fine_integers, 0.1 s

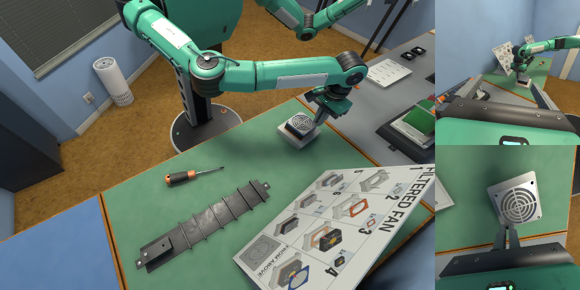R 666 128 81, 0 1 -100, -100 6 0, 7. L 542 466 324, 52 -83 -18, -85 -48 -23, 110. Base. Camera 884 -405 630, -49 27 -83, 53 85 -4
66575,12793,8071,-21506,22822,82,728,54183,46634,32420,17043,-12352,16190,11000,0,0,0

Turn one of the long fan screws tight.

66570,12746,8061,-18874,25170,151,0,54171,46622,32413,17044,-12366,16197,11000,-6,3,1
